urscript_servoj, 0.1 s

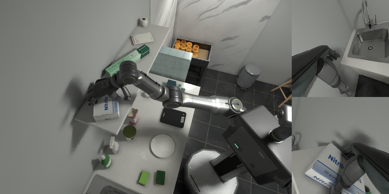R joints 103 41 38 7 -102 -3, 805 -480 709, 6 -18 -98, 96 -25 11, 114, tips 17 -14 145, 25 130 146, 5 121 149, -15 122 145, -33 120 124. L joints 52 22 103 21 -116 19, 728 266 318, 0 0 -100, -100 0 0, 114, tips 18 13 147, 25 -124 148, 5 -124 149, -15 -125 145, -33 -123 122. Torso joints 864. Camera 797 25 1421, -22 -52 -83, -91 41 -1
servoj([1.8004, 0.7192, 0.6634, 0.1173, -1.7848, -0.0560]) # right
rq_move(0) # right
set_thumb([0.017, -0.014, 0.145]) # right
set_index([0.025, 0.130, 0.146]) # right
set_middle([0.005, 0.121, 0.149]) # right
set_ring([-0.015, 0.122, 0.145]) # right
set_little([-0.033, 0.120, 0.124]) # right
servoj([0.9144, 0.3921, 1.7980, 0.3641, -2.0214, 0.3249]) # left
rq_move(0) # left
set_thumb([0.018, 0.013, 0.147]) # left
set_index([0.025, -0.124, 0.148]) # left
set_middle([0.005, -0.124, 0.149]) # left
set_ring([-0.015, -0.125, 0.145]) # left
set_little([-0.033, -0.123, 0.122]) # left
set_torso([0.864])

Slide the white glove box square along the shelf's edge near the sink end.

servoj([1.8104, 0.7058, 0.6542, 0.0793, -1.7897, -0.0251]) # right
rq_move(15) # right
set_thumb([0.018, 0.004, 0.149]) # right
set_index([0.025, 0.116, 0.149]) # right
servoj([0.9148, 0.3925, 1.7969, 0.3644, -2.0208, 0.3248]) # left
